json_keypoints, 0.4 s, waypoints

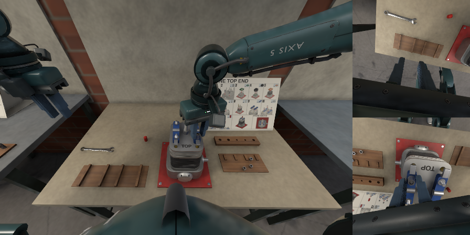R 360 -69 245, 1 0 -100, -33 95 -1, 21. L 374 331 316, -1 0 -100, 0 -100 0, 29. Base. Head 0 41. Camera 114 0 527, 75 0 -66, 0 -100 0
{"right": {"points": [358.9, -69.0, 364.6, 366.8, -88.8, 244.7, 353.4, -49.8, 244.5]}, "left": {"points": [375.6, 332.0, 436.1, 374.6, 307.1, 316.3, 374.4, 355.9, 316.0]}, "base": [0.0, 0.0, 0.000], "head": [-0.001, 0.719]}

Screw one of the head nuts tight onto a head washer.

{"right": {"points": [359.3, -68.3, 365.1, 379.9, -75.2, 245.3, 340.9, -62.0, 244.9]}, "left": {"points": [374.9, 331.1, 436.4, 374.0, 306.9, 316.4, 374.6, 355.6, 316.4]}, "base": [0.5, 0.0, 0.000]}
